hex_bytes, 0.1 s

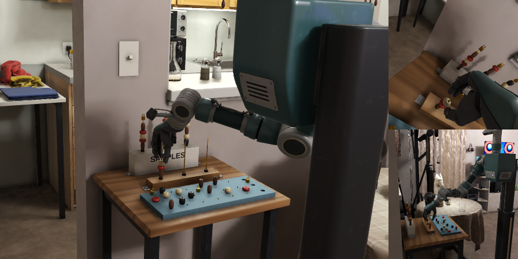R -78 471 1388, -2 100 4, -51 -5 86, 28, tips 15 25 125, 24 68 125, 6 68 125, -10 41 65, -22 39 59. Base. Camera 574, 1 26 96, 100 -5 0

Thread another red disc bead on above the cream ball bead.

7FE7FE709800800800B4D800800800800800800800800800800800800800800800800800800
